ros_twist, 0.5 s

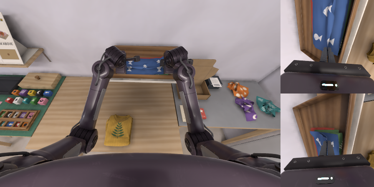R 636 -148 1202, 62 1 -78, -78 -1 -62, 2. L 635 94 1202, 62 -5 -79, -79 0 -62, 2. Base. Head 0 55. Camera 129 0 1644, 57 0 -82, 0 -100 0

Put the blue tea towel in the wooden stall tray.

right_twist: {linear: {x: -0.011, y: 0.000, z: -0.009}, angular: {x: 0.00, y: 0.00, z: 0.00}}
right_gripper: {position: 0.000}
left_twist: {linear: {x: -0.012, y: -0.001, z: -0.009}, angular: {x: 0.00, y: 0.00, z: 0.00}}
left_gripper: {position: 0.000}
cmd_vel: {linear: {x: 0.000, y: 0.000}, angular: {z: 0.000}}
head: {pan: 0.00, tilt: 0.00}
